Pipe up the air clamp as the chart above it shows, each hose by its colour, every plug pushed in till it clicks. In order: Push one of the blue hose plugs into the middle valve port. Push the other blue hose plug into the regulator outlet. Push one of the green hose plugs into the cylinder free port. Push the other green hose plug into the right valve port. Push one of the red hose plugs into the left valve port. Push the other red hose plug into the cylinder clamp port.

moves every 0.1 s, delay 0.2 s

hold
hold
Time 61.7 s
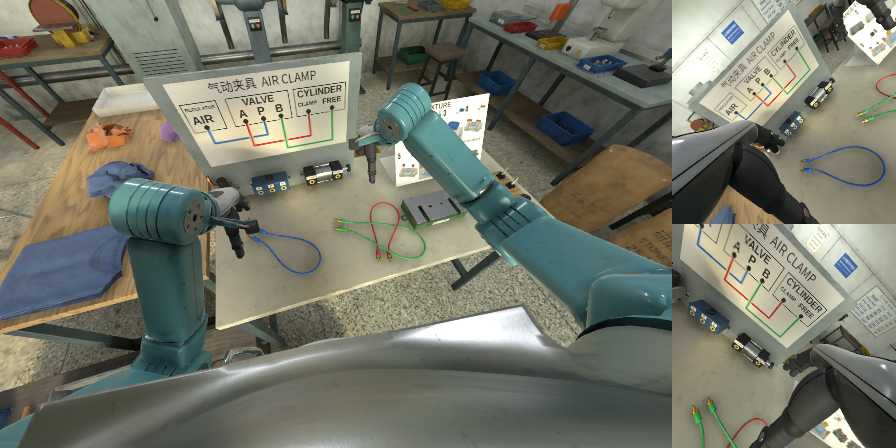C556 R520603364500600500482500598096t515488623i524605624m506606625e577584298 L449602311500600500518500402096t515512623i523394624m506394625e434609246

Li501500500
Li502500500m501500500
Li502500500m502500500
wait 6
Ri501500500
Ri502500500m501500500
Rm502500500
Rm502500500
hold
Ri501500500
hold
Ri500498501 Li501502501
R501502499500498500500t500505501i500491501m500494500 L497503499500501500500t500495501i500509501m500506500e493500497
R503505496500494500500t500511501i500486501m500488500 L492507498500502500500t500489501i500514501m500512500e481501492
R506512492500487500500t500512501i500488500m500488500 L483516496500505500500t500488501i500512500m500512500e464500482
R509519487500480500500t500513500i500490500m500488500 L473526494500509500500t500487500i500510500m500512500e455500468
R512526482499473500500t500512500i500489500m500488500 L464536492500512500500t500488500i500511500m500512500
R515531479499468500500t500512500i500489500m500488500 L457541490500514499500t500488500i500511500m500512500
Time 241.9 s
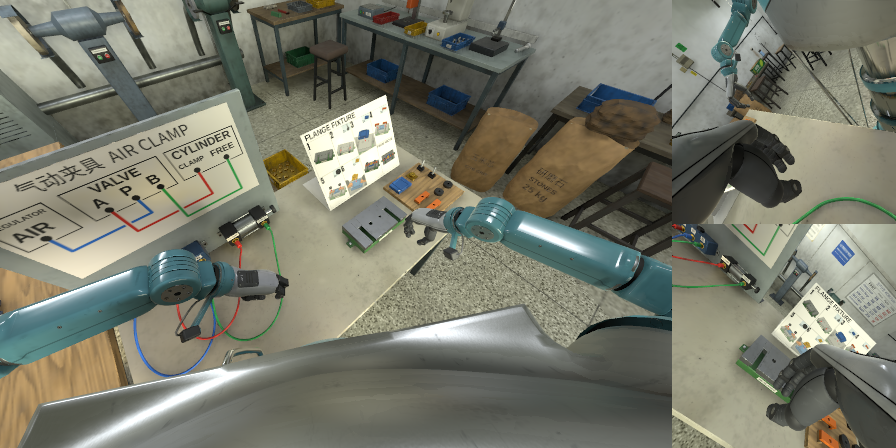C556 R556641329500600500442500582020t515529624i524564625m506565625e622575261 L459638287497600509404500473020t515471624i524435625m507436625e378577240

hold
hold
hold
hold
hold
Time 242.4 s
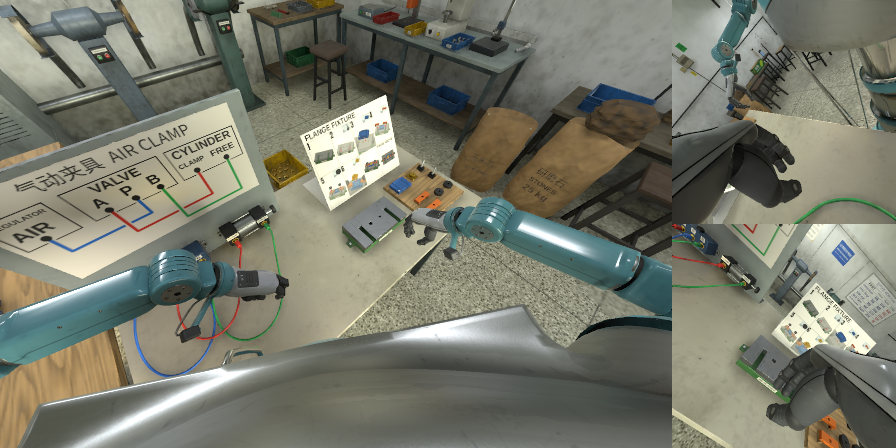C556 R556641329500600500442500582020t515529624i524564625m506565625e622575261 L459638287498600508404500473020t515471624i524435625m507436625e378577240

hold
hold
hold
hold
hold
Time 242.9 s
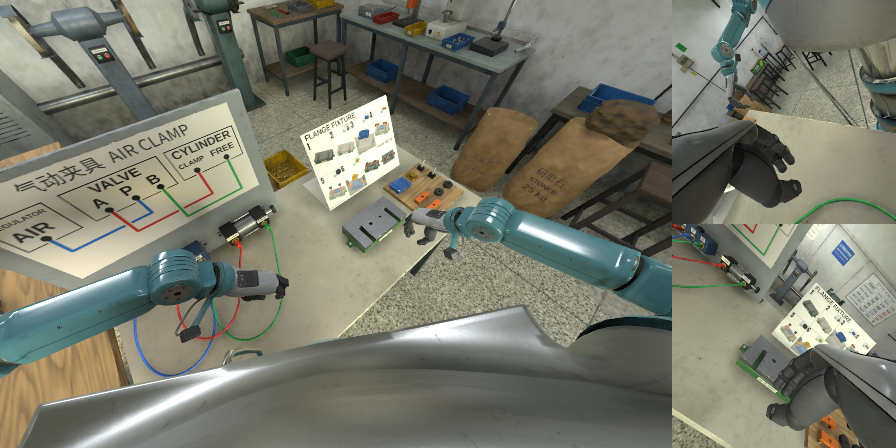C556 R556641329500600500442500582020t515529624i524564625m506565625e622575261 L459638287498600508404500473020t515471624i524435625m507436625e378577240

done
